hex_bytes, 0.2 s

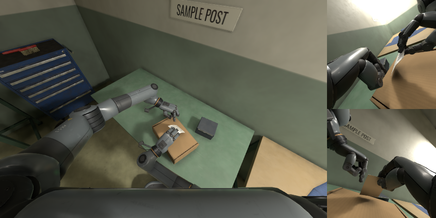R 59 582 291, 57 43 70, 47 -87 16, 0, tips 17 42 122, 24 54 124, 6 55 124, -13 50 121. L 71 602 385, 39 88 -27, -87 45 21, 0, tips 24 -43 81, 23 -47 124, 6 -44 75, -13 -40 67. Base. Head 0 52. Camera 750, 0 79 61, 100 0 0

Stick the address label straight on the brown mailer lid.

800800800800800800FEF800800800800800800800800800800800800800800800800800800FFF800800800800800800800800800800800800800800800800800
